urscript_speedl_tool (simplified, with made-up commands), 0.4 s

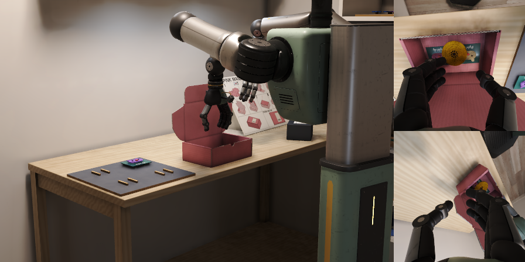R 203 344 2290, -24 94 -24, 11 -22 -97, 25, tips 0 -22 145, 23 21 147, 0 21 147, -23 21 147. L 70 423 2090, 0 100 3, -81 2 -59, 61, tips 0 43 145, 23 -34 147, 0 -36 147, -23 -36 147. Base. Camera 563, 0 21 98, 100 1 0

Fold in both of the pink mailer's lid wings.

right: speedl(in_tool([-0.031, 0.010, -0.010, 0.03, 0.06, -0.33]), a=5)
right: rq_move(203)
right: set_thumb([0.000, 0.000, 0.000])
right: set_index([0.000, 0.000, 0.000])
right: set_middle([0.000, 0.000, 0.000])
right: set_ring([0.000, 0.000, 0.000])
left: speedl(in_tool([0.003, 0.165, -0.147, 0.18, -0.08, 1.14]), a=5)
left: rq_move(188)
left: set_thumb([0.000, -0.031, 0.000])
left: set_index([0.000, 0.018, 0.000])
left: set_middle([0.000, 0.021, 0.000])
left: set_ring([0.000, 0.021, 0.000])
set_base([0.000, 0.000, 0.000])
